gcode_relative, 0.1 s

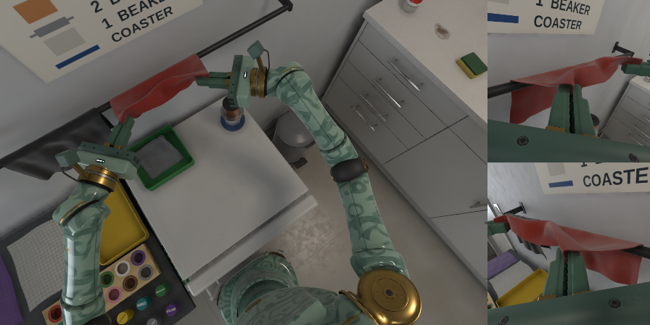R 667 -209 1276, 68 72 -12, 73 -69 0, 2. L 665 -11 1281, 67 -74 -11, -74 -67 0, 2. Base. Camera 307 -72 1795, 25 -18 -95, -58 -82 0

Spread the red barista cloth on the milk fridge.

T1 G91 G1 X0.0 Y0.0 Z0.0 A0.0 B0.0 C0.0 S0.1
T2 G91 G1 X0.0 Y0.0 Z0.0 A0.0 B0.0 C0.0 S4.6
